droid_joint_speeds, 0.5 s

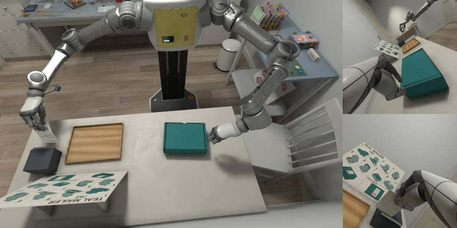R joints -13 69 11 78 -54 21 121, 570 -692 188, 58 -2 -82, 82 -1 58, 0, tips 17 43 134, 25 54 136, 7 54 135, -11 47 60. L joints 64 54 -64 90 118 -46 -50, 676 132 127, 3 -24 -97, -15 96 -25, 6, tips 16 -35 134, 17 -67 135, 7 -48 80, -11 -43 71. Torso joints 730. Base. Camera 963 -89 873, -51 3 -86, 8 100 -1

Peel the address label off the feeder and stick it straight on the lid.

[-0.15, 0.60, -0.65, 0.71, -0.02, -1.03, 0.64, 1.00, 0.000, 0.000, 0.000, 0.000, 0.000, 0.000, 0.000, 0.000, 0.000, 0.000, 0.000, 0.000, 0.00, 0.00, 0.00, 0.00, 0.00, 0.00, 0.00, 0.94, 0.000, 0.000, 0.000, 0.000, 0.000, 0.000, 0.000, 0.000, 0.000, 0.000, 0.000, 0.000, 0.000, 0.000, 0.000, 0.000]
